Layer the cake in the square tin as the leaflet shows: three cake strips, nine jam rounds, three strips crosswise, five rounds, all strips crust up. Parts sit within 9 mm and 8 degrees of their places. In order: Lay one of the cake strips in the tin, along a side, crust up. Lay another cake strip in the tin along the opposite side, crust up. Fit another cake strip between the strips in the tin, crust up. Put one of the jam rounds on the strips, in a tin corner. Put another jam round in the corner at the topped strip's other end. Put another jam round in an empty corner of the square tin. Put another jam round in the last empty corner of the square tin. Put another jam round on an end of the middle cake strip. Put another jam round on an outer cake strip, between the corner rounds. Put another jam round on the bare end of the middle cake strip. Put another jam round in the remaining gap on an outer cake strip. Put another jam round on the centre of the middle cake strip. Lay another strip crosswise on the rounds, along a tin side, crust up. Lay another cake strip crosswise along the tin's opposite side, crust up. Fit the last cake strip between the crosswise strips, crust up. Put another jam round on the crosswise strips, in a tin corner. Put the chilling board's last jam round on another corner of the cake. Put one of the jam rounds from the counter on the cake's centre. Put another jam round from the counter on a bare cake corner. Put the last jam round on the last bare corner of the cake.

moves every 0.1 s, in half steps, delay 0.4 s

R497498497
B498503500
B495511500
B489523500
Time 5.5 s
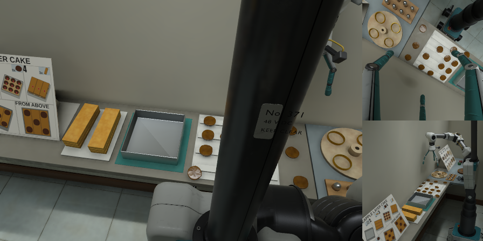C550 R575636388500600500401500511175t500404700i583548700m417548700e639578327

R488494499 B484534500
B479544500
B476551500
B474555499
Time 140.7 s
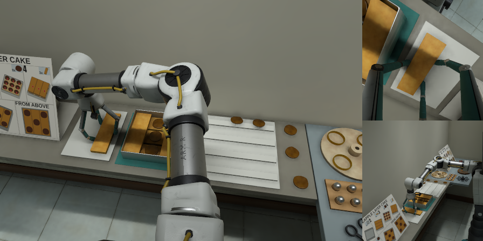C550 R422699402501600500401501515074t500456700i536522699m463522700e498604355

R499484498m504496499
R498478499
R498482499
R499490498500498500500
R499496498
Ri496497499m503497499
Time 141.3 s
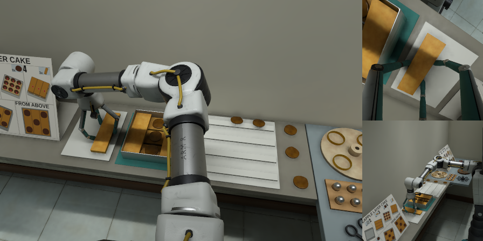C550 R422697402501600500401501515070t500457700i535521699m466521699e498604355

hold
R499494498
R499474498
R503452497
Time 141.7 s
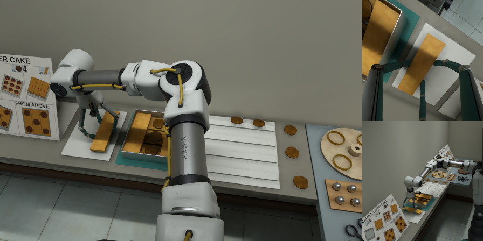C550 R422696402501600500401501515068t500458700i534520699m466520699e499603354

R529440493e533462492
R559442489
R592460484500502500500
R609480480
R618494478e608490478
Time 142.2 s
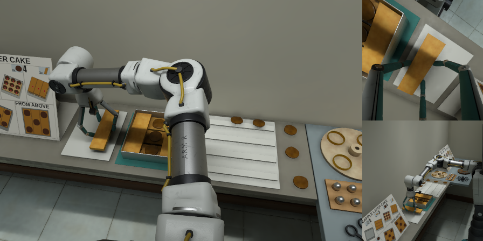C550 R423692401501600499401501515067t500458700i533520699m467520698e499601354

R620496479e607492471
R620496479t500507499i497496500m504496500e603490466
R615498480
R596498483
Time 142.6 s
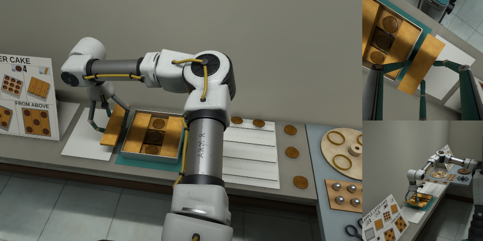C550 R437685399500600500401500515066t500458700i533520699m467520698e514595352

R572498487
R540498490i496497500
hold
hold
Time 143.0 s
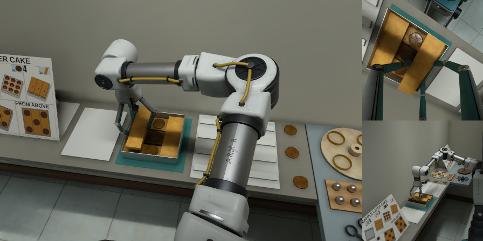C550 R459685396500600500401500515065t500459699i533520699m467520699e534593346

hold
R498512499
R498526499
R499534498
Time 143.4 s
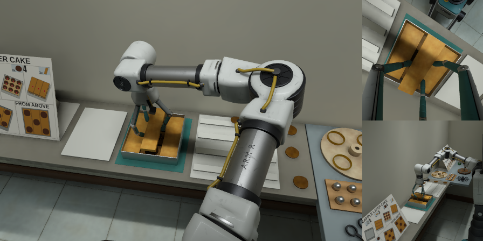C550 R469685394500600500401500515064t500459699i532520699m468519699e542593342

R499532498e499516504
R499528498i498496499m504497500e499510502
R499522498t500504500i498497500m503498500
Rt500501500i499499500m501499500
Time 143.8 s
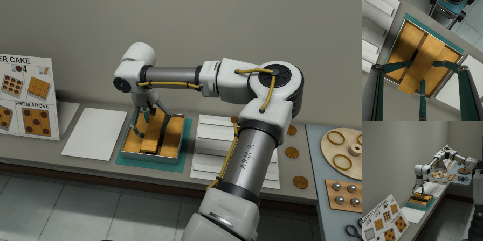C550 R469686394500600500401500515064t500460699i531520699m468519699e542595342

R499500498t500499500i500501500m499500500
R498494499t500499500i501501500m498501500
R498490499t500498500i502502500m498501500
R498486499t500497500i503502500m497502500
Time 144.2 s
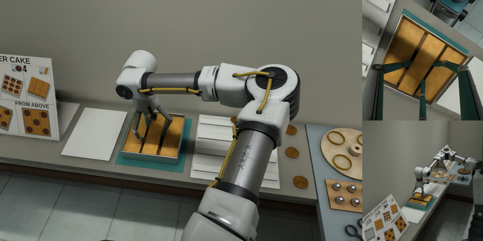C550 R469693394500600500401500515063t500460699i531519699m469519699e541597343

R499486498t500494500i507504500m493504500
R499490498i507503500m494503500
Rt500498500
Ri502500500
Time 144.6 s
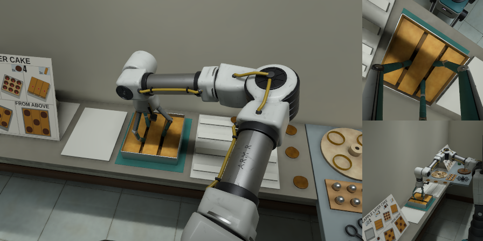C550 R469693394500600500401500515066t500458699i532520699m467520699e541597343

Rt500501500
hold
R499494498t500503500i498498500m502498500
R502476499t500505500i496497500m504497500
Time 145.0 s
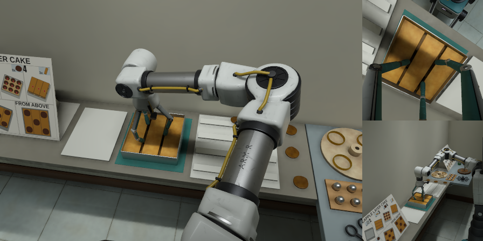C550 R469691394500600500401501515080t500453699i540524699m461523699e541596343

R515458500500498500500t500505500i496497500
R551460504500492500500t500501500i499499500m501499500
R591476508500486500500t500505499i493496499m506496499e562494461
R619490512500480500500t500502500i498499500m502499500e573502454
R627496512500478500500t500505500i494497500m505497500e574508450
R627498512501478498500t500499501i502501501m498501501e570512449
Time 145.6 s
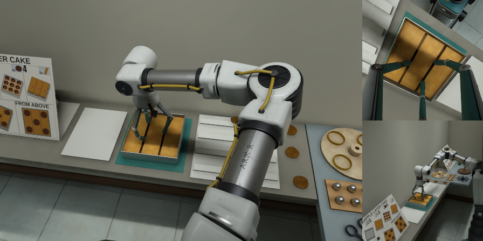C550 R469689394500600500401501515073t500457699i537521699m463521699e542595342

R627498512502480499500i502501500e563514451
R627498514502480499500e556514453
R627498514501478498500e553514452
R627498512501478498500e545514456
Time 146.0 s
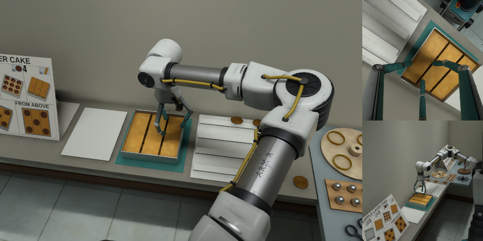C550 R489685397500600500400500504063t500462699i532519699m468519699e554594334

R627498512501478498500e540514459
R627498512502480499500e538514459
R627498514502480499500e533516463
R627496514502480499500e527514468
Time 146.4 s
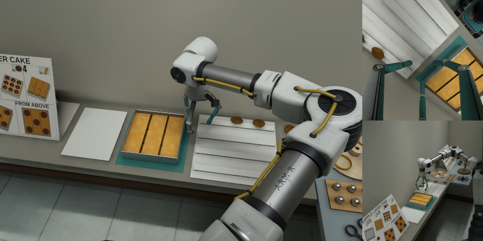C550 R512685399500600501400500491066t500460700i534520699m466520700e565596325

R625498512501480498500e521516475
R623508511501480496500e515514483
R617518511501482496500
R595524509
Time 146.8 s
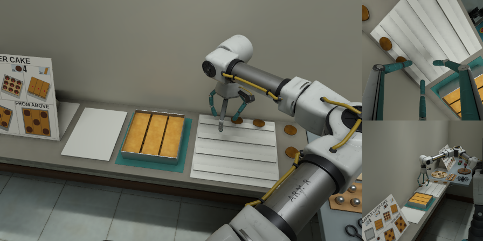C550 R536685402500600501402500478066t500460700i534520699m466520700e573598317

R567524506
R537516502
hold
hold
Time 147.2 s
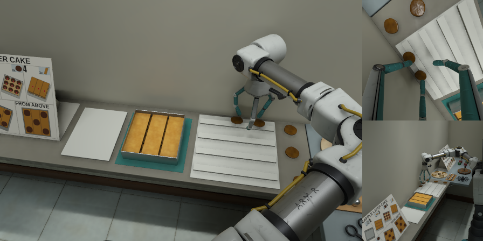C550 R559687405500600502406501466066t500460700i534520699m466520700e576601313

hold
hold
R497514497
R497530497
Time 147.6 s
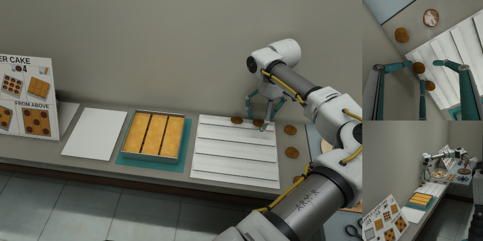C550 R568691406501600502407501464066t500460700i534520699m466520700e577603313

R497540497
R498536499
R498526499
R499516498t500503500i498499500m503499500
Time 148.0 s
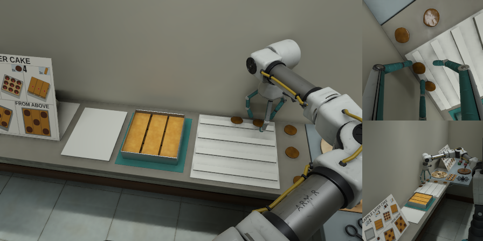C550 R568692406501600502407502464066t500460700i534520699m466520700e577603313

R498506499t500504499i496498499m505497499
Rt500505499i494497499m506497499
R498498501t500504500i497498500m503498500
Ri498499500m503498500
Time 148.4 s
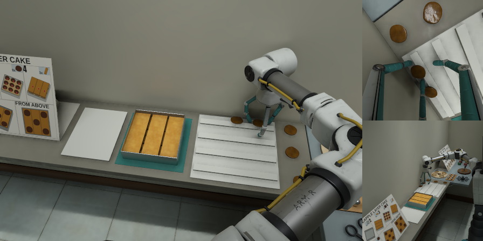C550 R568699406501600502407502464066t500460700i534520699m466520700e576606314

R498496501t500504500i496498500m505497500
R498496501t500504499i495497500m505497499
Rt500505499m505497499
R498494499t500505499i497498500m505496499
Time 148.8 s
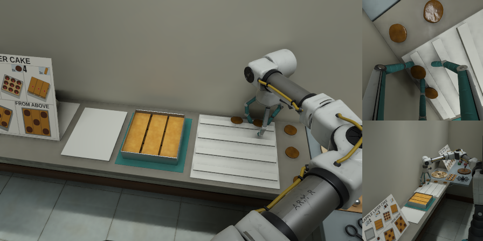C550 R568699406501600502407502464055t500466699i529517699m471517699e576607314

Rm505495500
R499492498m504494499
R497486497
R497482497e497492503
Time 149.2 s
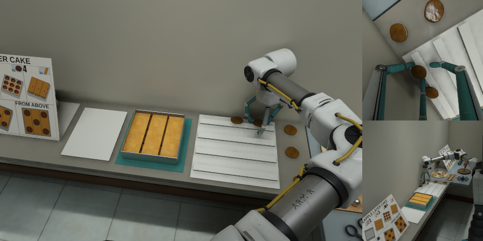C550 R568699406501600502407502464049t500468699i525514699m473517699e576607314

R496484499
hold
R499496498
hold
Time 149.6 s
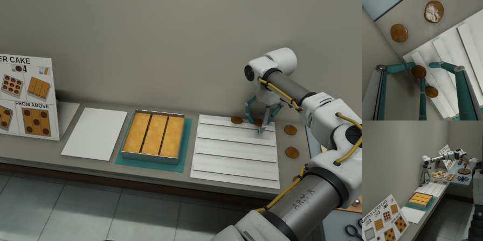C550 R568698406501600502407502464046t500469699i523514699m474516699e576607314

hold
hold
hold
R486478496500498500500
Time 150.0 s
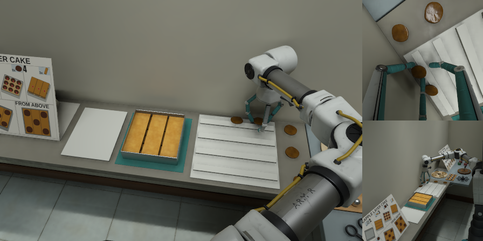C550 R568697407501600502407502464046t500469699i523514699m474515699e576605314

R470458496500494500500
R437444495500488500500
R407444493500482500500e488474513
R384452493498476499500
R375462493498476499500
R371474494498476499500t500504500i499499500m504495499
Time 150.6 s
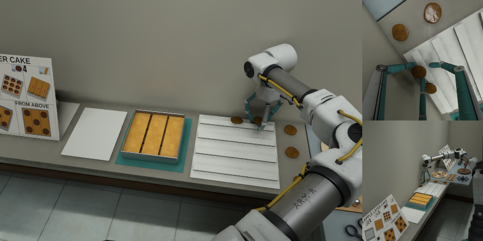C550 R566694406501600502407502463046t500469699i523514699m474515699e576604314

R371484494498476501500e467488539
R370492491498476501500e464490540
R368494491498476501500e459488543
R368496491498476501500
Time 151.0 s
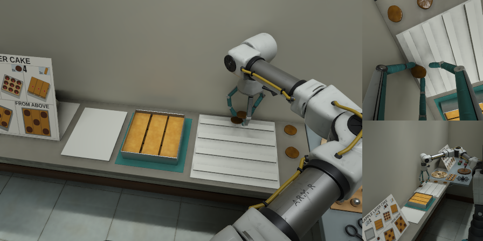C550 R548685405501600502413502451045t500469699i523514699m474515699e573600316

R370496491498476499500
R370498491500476500500
R372500490499476502500e446498545
R388514492499478502500
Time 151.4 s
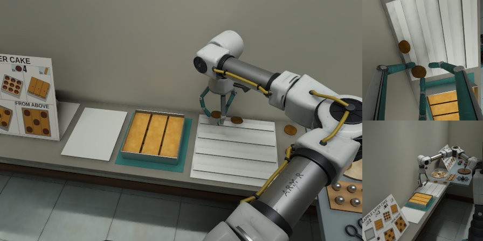C550 R525684404501600501421501439044t500470699i522513699m475515699e567597323

R410528494499482502500
R447538498
R477534500m503496500
R496520499t500501500m501499500
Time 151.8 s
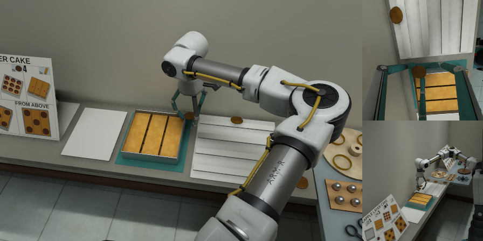C550 R501684403501600500431501428044t500470699i522513699m475515699e558597332

R501508498500500500500t500499500m499500500
Rt500498500i501501500m499501499
Rt500498500i502501500m498501500
Rt500498500i503502500m498501500
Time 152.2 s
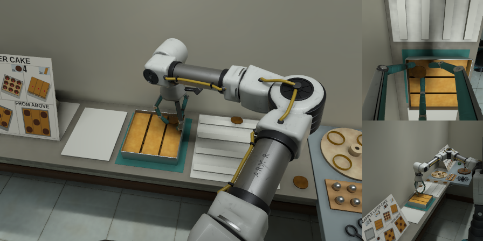C550 R490690403500600500437500422044t500470699i522513699m475515699e551599337

Rt500495500i507504500m496502500
Rm496502500
Rt500498500i505503501
hold
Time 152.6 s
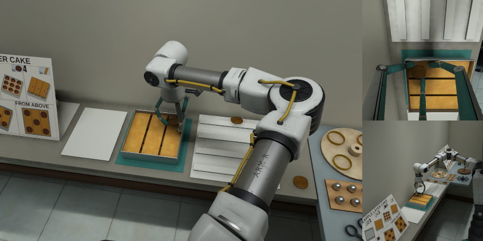C550 R490691403500600499437500422047t500468700i523513699m473516699e551600337

hold
hold
R493476494
R498458493500502500500t500497500i503502500m497501500
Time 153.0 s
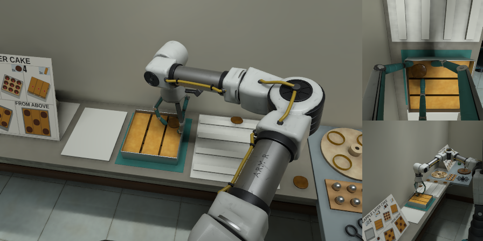C550 R490691403500600499437500422059t500464699i531518699m469518699e551600337

R530454498500512500500e519478482
R570468503500522500500m498501500e537488471
R604486508502530501500e550498462
R618496509502534499500e553504457
R623500511502536499500e548508459
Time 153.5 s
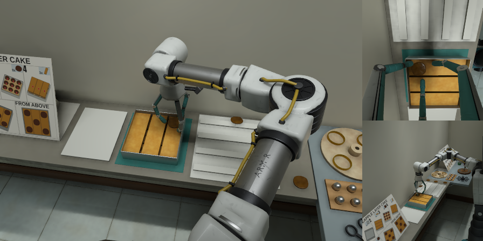C550 R490687402500600500436500423063t500462699i533519700m467519699e552598337

R623500513501536498500e544510460
R620500514500536500500e539512463
R619502512500534500500e534514468
R619510512502532499500e528512472
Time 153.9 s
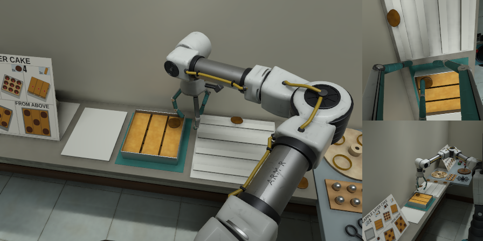C550 R508684404500600501423500436065t500461699i534520699m466519699e560597330

R613520510502528499500
R591526508501518498500
R565526505
R532518503501502498500
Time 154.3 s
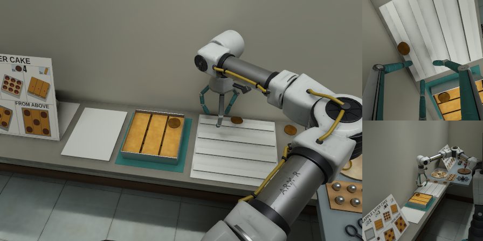C550 R531685407500600501411500454065t500461699i534520699m466519699e567598324

R513506499
hold
hold
hold
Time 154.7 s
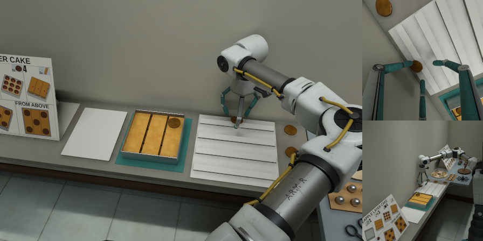C550 R547690409500600501407500464065t500461699i534520699m466519699e571601320

R498514499
R498530499502500501500
R498540499
R498534499
R499524498
